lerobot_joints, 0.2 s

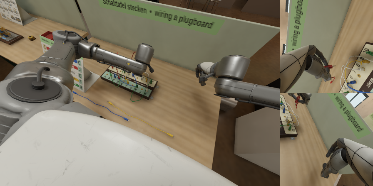R joints 70 54 -85 127 35 -69 66, 596 -101 1028, 9 -17 -98, 86 51 0, 12, tips 16 31 122, 18 71 123, 7 47 80, -11 43 71. L joints 54 57 -76 124 17 -92 59, 613 267 1005, 14 54 -83, -98 22 -2, 0, tips 18 -39 122, 20 -61 124, 7 -48 68, -11 -47 60. Torso joints 817. Base. Head 27 59. Camera 116 31 1500, 46 23 -86, 45 -89 0
{"right_j1.pos": 70.2, "right_j2.pos": 54.2, "right_j3.pos": -84.6, "right_j4.pos": 126.7, "right_j5.pos": 34.6, "right_j6.pos": -68.6, "right_j7.pos": 66.3, "right_grip.pos": 11, "right_thumb_x.pos": 16.4, "right_thumb_y.pos": 30.6, "right_thumb_z.pos": 122.0, "right_index_x.pos": 17.9, "right_index_y.pos": 70.9, "right_index_z.pos": 123.4, "right_middle_x.pos": 7.0, "right_middle_y.pos": 46.6, "right_middle_z.pos": 79.6, "right_ring_x.pos": -10.6, "right_ring_y.pos": 43.2, "right_ring_z.pos": 71.1, "left_j1.pos": 53.8, "left_j2.pos": 57.5, "left_j3.pos": -76.2, "left_j4.pos": 124.4, "left_j5.pos": 16.7, "left_j6.pos": -92.3, "left_j7.pos": 58.7, "left_grip.pos": 0, "left_thumb_x.pos": 17.9, "left_thumb_y.pos": -39.3, "left_thumb_z.pos": 121.8, "left_index_x.pos": 20.4, "left_index_y.pos": -61.4, "left_index_z.pos": 123.7, "left_middle_x.pos": 7.0, "left_middle_y.pos": -48.2, "left_middle_z.pos": 68.1, "left_ring_x.pos": -10.8, "left_ring_y.pos": -47.1, "left_ring_z.pos": 60.1, "t1.pos": 816.9, "forward.pos": 0.0, "left.pos": 0.0, "turn_left.pos": 0.0, "pan.pos": 26.8, "tilt.pos": 59.0}

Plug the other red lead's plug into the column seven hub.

{"right_j1.pos": 70.2, "right_j2.pos": 54.2, "right_j3.pos": -84.6, "right_j4.pos": 126.6, "right_j5.pos": 34.6, "right_j6.pos": -68.6, "right_j7.pos": 66.3, "right_grip.pos": 11, "right_thumb_x.pos": 16.4, "right_thumb_y.pos": 31.0, "right_thumb_z.pos": 121.8, "right_index_x.pos": 17.8, "right_index_y.pos": 70.6, "right_index_z.pos": 123.3, "right_middle_x.pos": 6.3, "right_middle_y.pos": 47.0, "right_middle_z.pos": 79.4, "right_ring_x.pos": -10.6, "right_ring_y.pos": 43.2, "right_ring_z.pos": 70.6, "left_j1.pos": 53.4, "left_j2.pos": 56.1, "left_j3.pos": -85.2, "left_j4.pos": 124.4, "left_j5.pos": 4.6, "left_j6.pos": -98.1, "left_j7.pos": 53.2, "left_grip.pos": 0, "left_thumb_x.pos": 18.9, "left_thumb_y.pos": -52.3, "left_thumb_z.pos": 116.7, "left_index_x.pos": 21.2, "left_index_y.pos": -48.8, "left_index_z.pos": 117.5, "left_middle_x.pos": 7.0, "left_middle_y.pos": -48.0, "left_middle_z.pos": 68.0, "left_ring_x.pos": -10.8, "left_ring_y.pos": -47.2, "left_ring_z.pos": 60.1, "t1.pos": 816.9, "forward.pos": 0.0, "left.pos": 0.0, "turn_left.pos": 0.0, "pan.pos": 26.7, "tilt.pos": 59.0}
